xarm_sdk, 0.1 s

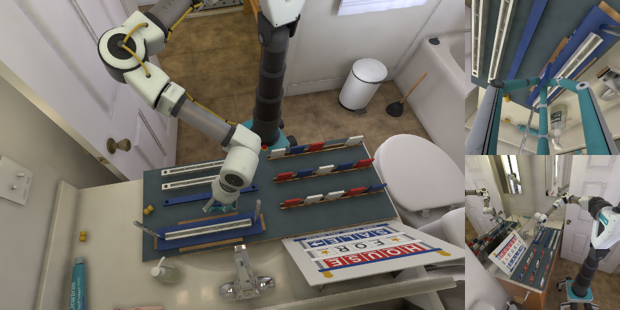R 477 -494 132, -10 -29 -95, 96 -28 -1, 3, tips 0 -11 198, 4 5 197, -4 5 197. Base. Camera 737 -507 945, -45 16 -88, 42 90 -5
arm.set_servo_cartesian([476.7, -493.6, 132.3, -179.3, 17.9, 74.1])
arm.set_gripper_position(14)
arm.move_thumb(0.0, -10.5, 198.4)
arm.move_index(3.8, 5.1, 197.1)
arm.move_middle(-4.1, 5.0, 197.1)
base.move(0.0, 0.0, 0.0)

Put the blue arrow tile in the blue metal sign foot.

arm.set_servo_cartesian([481.3, -560.0, 130.6, -179.3, 18.0, 74.1])
arm.set_gripper_position(34)
arm.move_thumb(0.0, 4.7, 193.2)
arm.move_index(-10.2, -5.9, 190.1)
arm.move_middle(10.4, -6.0, 190.1)
base.move(0.0, -0.3, 0.0)
